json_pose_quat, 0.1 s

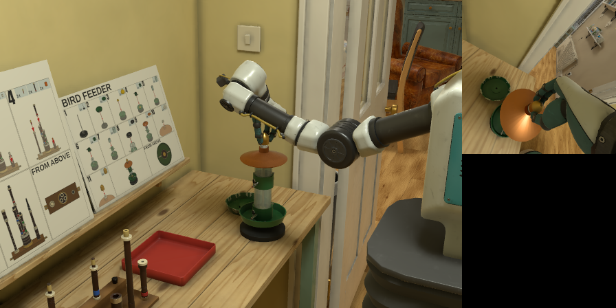R 575 -427 1055, 1 0 -100, -17 -99 0, 20, tips 15 28 124, 23 63 125, 6 63 125, -10 42 56, -22 42 51. Base. Camera -52 1034 1623, 42 -83 -36, -89 -45 0
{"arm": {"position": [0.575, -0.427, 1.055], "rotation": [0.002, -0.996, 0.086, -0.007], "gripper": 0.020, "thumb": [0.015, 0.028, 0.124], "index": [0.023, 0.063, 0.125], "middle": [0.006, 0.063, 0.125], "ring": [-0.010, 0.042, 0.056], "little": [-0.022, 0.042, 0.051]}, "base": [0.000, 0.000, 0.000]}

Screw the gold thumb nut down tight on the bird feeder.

{"arm": {"position": [0.576, -0.426, 1.055], "rotation": [-0.001, -0.975, 0.224, -0.003], "gripper": 0.005, "thumb": [0.017, 0.043, 0.120], "index": [0.022, 0.055, 0.122], "middle": [0.006, 0.054, 0.121], "ring": [-0.011, 0.042, 0.057]}}
